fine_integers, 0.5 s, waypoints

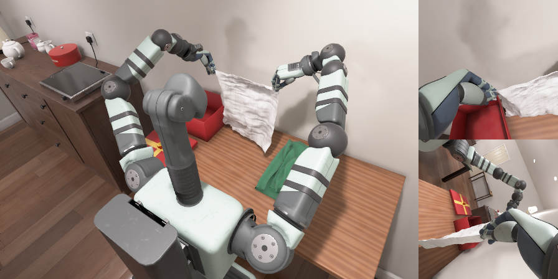R 560 10 329, 11 42 -90, -50 80 32, 0, tips 11 39 105, 18 41 105, 4 43 107, -10 38 103. L 558 291 332, 11 -46 -88, -97 -24 0, 0, tips 14 -38 104, 18 -44 106, 4 -38 105, -10 -38 103. Base. Camera -204 -329 863, 54 50 -67, 59 -80 -11
56032,1038,32912,-7188,27774,5793,0,1071,3870,10461,1785,4089,10510,359,4334,10709,-1047,3849,10250,55836,29069,33171,21946,-17229,5513,0,1373,-3795,10387,1816,-4354,10589,366,-3818,10527,-1023,-3782,10261,0,0,0

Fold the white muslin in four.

54633,1247,29912,-7181,27761,5794,39,1765,7144,8632,1556,2210,9508,447,2943,9967,-1046,3923,10170,54437,29278,30171,21949,-17229,5521,0,1714,-6716,8659,1566,-2428,9636,418,-2837,9965,-1023,-3775,10261,-12,1,2
